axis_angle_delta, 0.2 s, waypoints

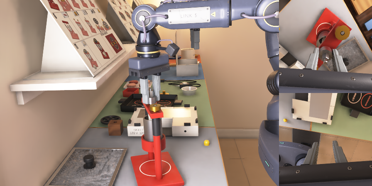R 401 -248 319, 0 0 -100, 26 -97 0, 32. L 536 189 239, 0 0 -100, 68 74 0, 29. Base. Camera 430 1012 500, 16 -95 -28, -99 -15 -7

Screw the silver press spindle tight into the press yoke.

right position: 0.0 0.0 0.0
left position: 0.0 0.1 -0.1; rotation: 0.00 0.00 -1.00 26.6; gripper: 2.4
base: 0.0 0.1 0.0
